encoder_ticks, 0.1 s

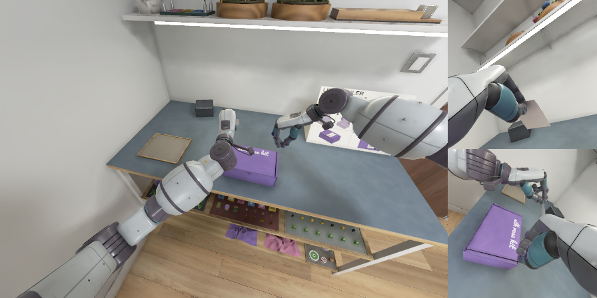R joints 88 60 -69 100 95 -59 -28, 714 -253 963, -2 1 -100, 48 88 0, 0, tips 21 52 153, 30 66 154, 5 64 154. L joints 55 19 -49 104 -46 -54 80, 830 -33 1014, 85 -12 -51, -52 -12 -85, 0, tips 21 -52 151, 25 -65 155, 9 -56 78. Torso joints 481. Base. Head 0 45. Camera 197 0 1446, 71 0 -71, 0 -100 0
3044,2726,1269,3181,3130,1381,1731,0,21,52,153,30,66,154,5,64,154,2668,2260,1487,3237,1530,1431,2956,0,21,-52,151,25,-65,155,9,-56,78,481,0,0,2048,2049,2559

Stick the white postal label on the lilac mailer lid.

3049,2671,1269,3124,3173,1342,1632,0,22,54,152,30,64,154,5,64,154,2634,2246,1470,3286,1506,1402,2951,0,25,-75,141,31,-34,139,9,-55,79,481,0,0,2048,2048,2559
